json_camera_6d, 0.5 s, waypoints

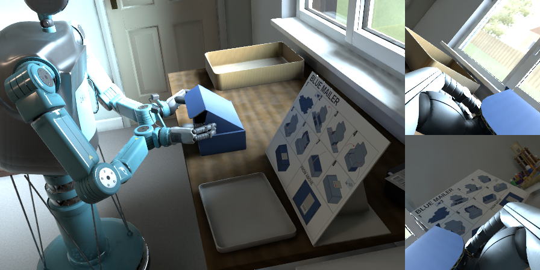R 29 -28 1238, 89 -27 37, 45 28 -85, 0, tips 16 37 123, 19 51 125, 4 51 125. L 0 -136 1431, 98 6 -21, -21 62 -76, 0, tips 20 -40 124, 25 -54 126, 5 -53 124. Base. Camera 1457, -10 -86 -50
{"right": {"position": [0.029, -0.028, 1.238], "rotation": [-0.125, -0.919, -0.374, 0.447, 0.285, -0.848], "gripper": 0.000, "thumb": [0.016, 0.037, 0.123], "index": [0.019, 0.051, 0.125], "middle": [0.004, 0.051, 0.125]}, "left": {"position": [0.000, -0.136, 1.431], "rotation": [-0.084, -0.784, -0.615, -0.205, 0.617, -0.759], "gripper": 0.000, "thumb": [0.020, -0.040, 0.124], "index": [0.025, -0.054, 0.126], "middle": [0.005, -0.053, 0.124]}, "base": [0.000, 0.000, 0.000]}

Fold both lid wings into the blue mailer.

{"right": {"position": [0.029, -0.027, 1.244], "rotation": [-0.113, -0.924, -0.365, 0.465, 0.276, -0.841], "gripper": 0.001, "thumb": [0.015, 0.036, 0.123], "index": [0.018, 0.052, 0.125], "middle": [0.004, 0.051, 0.124]}, "left": {"position": [0.001, -0.133, 1.429], "rotation": [-0.080, -0.777, -0.624, -0.221, 0.624, -0.749], "gripper": 0.000, "thumb": [0.015, -0.062, 0.115], "index": [0.020, -0.034, 0.117], "middle": [0.005, -0.053, 0.124]}, "base": [0.000, 0.000, 0.000]}
